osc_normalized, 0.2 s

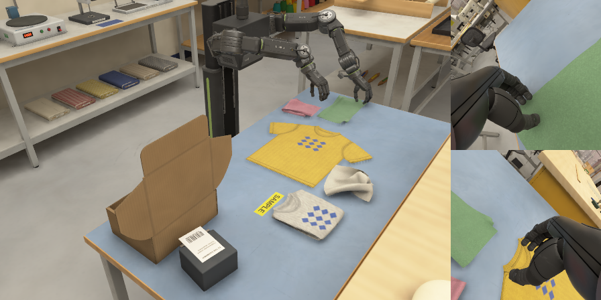R 592 -161 132, 0 0 -100, 100 0 0, 40, tips 12 13 105, 18 65 105, 3 66 105, -10 65 102, -23 67 92. L 672 126 17, 0 0 -100, -100 0 0, 24, tips 13 -21 104, 18 -57 105, 3 -58 105, -10 -58 102, -23 -60 92. Base. Camera 1308 -1591 882, -56 63 -55, 76 64 -4

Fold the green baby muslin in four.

[0.000, 0.000, 0.000, 0.000, 0.000, 0.000, 0.01, 0.000, 0.000, 0.000, 0.000, 0.000, 0.000, 0.000, 0.000, 0.000, 0.000, 0.000, 0.000, 0.000, 0.000, 0.000, 0.004, -0.001, -0.005, 0.000, 0.000, 0.000, 0.40, 0.000, 0.000, 0.000, 0.000, 0.000, 0.000, 0.000, 0.000, 0.000, 0.000, 0.000, 0.000, 0.000, 0.000, 0.000, 0.000, 0.000, 0.000]
